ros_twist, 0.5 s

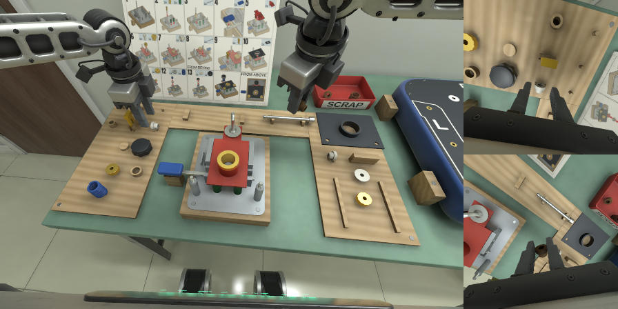R 444 -125 148, 15 -5 -99, 70 -70 14, 22. L 497 237 47, 0 0 -100, 100 -7 0, 36. Base. Head 2 55. Camera 112 2 431, 57 2 -82, 3 -100 0

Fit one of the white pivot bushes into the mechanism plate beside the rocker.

right_twist: {linear: {x: 0.078, y: -0.259, z: -0.056}, angular: {x: 0.10, y: -0.23, z: -0.77}}
right_gripper: {position: 0.000}
left_twist: {linear: {x: 0.000, y: 0.000, z: 0.000}, angular: {x: 0.00, y: 0.00, z: 0.00}}
left_gripper: {position: 0.036}
cmd_vel: {linear: {x: 0.000, y: 0.000}, angular: {z: 0.000}}
head: {pan: 0.00, tilt: 0.00}
